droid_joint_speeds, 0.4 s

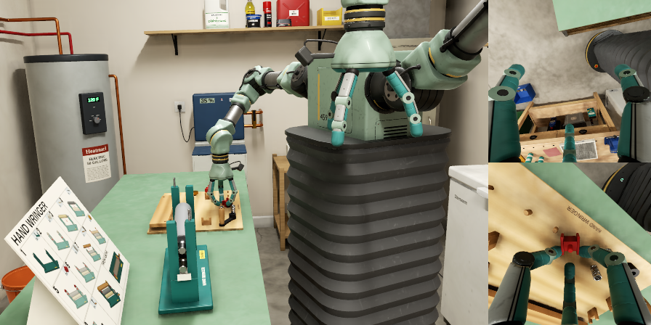R joints 32 92 -76 114 -126 58 119, 247 -507 34, 0 0 -100, 26 97 0, 26, tips 0 -22 147, 20 13 146, -16 9 144. L joints 4 125 6 118 -84 99 -94, 317 411 427, 0 0 -100, 0 -100 0, 142, tips 0 82 147, 71 -41 147, -71 -41 147. Torso joints 503. Base. Camera 747 994 539, -36 -91 -22, -93 37 -3

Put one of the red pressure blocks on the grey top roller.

[0.15, 0.27, 0.32, 0.29, 0.20, 0.46, -0.40, 0.92, 0.000, 0.000, 0.000, 0.000, 0.000, 0.000, 0.000, 0.000, 0.000, 0.00, 0.00, 0.00, 0.00, 0.00, 0.00, 0.00, 0.00, 0.000, 0.000, 0.000, 0.000, 0.000, 0.000, 0.000, 0.000, 0.000, 0.000, 0.000, 0.000, 0.000]
